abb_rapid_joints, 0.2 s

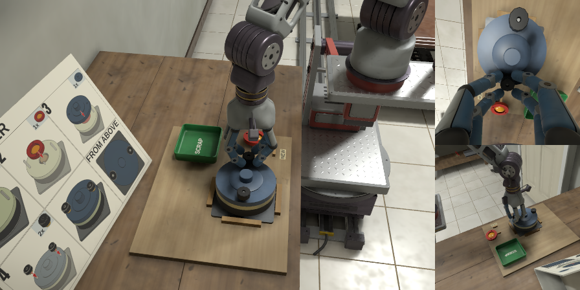R joints 36 30 105 0 46 43, 735 -319 91, -1 1 -100, 17 -98 -1, 14, tips 19 -15 146, 18 15 146, -18 15 146, -18 -14 147. Torso joints 351. Base. Camera 1399 -283 720, -73 -11 -67, -15 99 0
MoveAbsJ [36.4,29.9,104.9,0.4,45.8,43.3], vmax, fine, tool0;
g_MoveTo 13.6;
Set_thumb [18.8,-14.9,146.4];
Set_index [18.4,14.7,146.2];
Set_middle [-18.4,14.6,146.4];
Set_ring [-18.4,-14.1,146.8];
Set_torso [351.1];
Set_base [0.0,0.0,0.0];

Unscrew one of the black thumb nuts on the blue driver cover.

MoveAbsJ [36.4,29.7,105.3,0.2,45.2,74.0], vmax, fine, tool0;
Set_thumb [18.9,-15.0,146.4];
Set_index [18.4,14.8,146.2];
Set_middle [-18.4,14.7,146.3];
Set_ring [-18.4,-14.1,146.4];
